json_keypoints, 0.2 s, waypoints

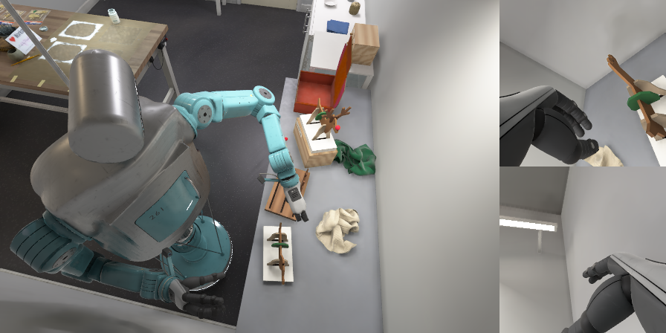R 389 -90 428, 72 70 4, 39 -45 80, 96, tips 15 -12 123, 21 106 124, 4 106 125. L 443 266 242, 26 10 -96, -81 56 -16, 16, tips 16 -31 124, 21 -62 125, 4 -62 125. Base. Camera 472 -92 1108, -28 42 -86, 82 58 1
{"right": {"points": [303.0, -173.1, 423.6, 366.5, -63.5, 381.9, 411.9, -115.8, 475.0], "thumb": [15.0, -12.0, 123.1], "index": [21.2, 105.6, 124.2], "middle": [4.0, 106.3, 125.3]}, "left": {"points": [412.0, 254.1, 357.4, 428.2, 276.0, 239.1, 457.3, 255.8, 244.8], "thumb": [15.5, -31.4, 124.3], "index": [21.3, -62.2, 124.9], "middle": [3.8, -62.4, 125.5]}, "base": [0.0, 0.0, 0.000]}

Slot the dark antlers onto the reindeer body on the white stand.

{"right": {"points": [303.1, -173.0, 423.6, 366.6, -63.5, 381.8, 411.9, -115.8, 474.9]}, "left": {"points": [408.5, 296.7, 350.4, 421.8, 318.9, 231.9, 454.1, 303.4, 238.2], "thumb": [15.5, -31.1, 124.3], "index": [21.3, -62.3, 124.9], "middle": [3.8, -61.7, 125.5]}, "base": [-0.2, 0.1, 0.000]}
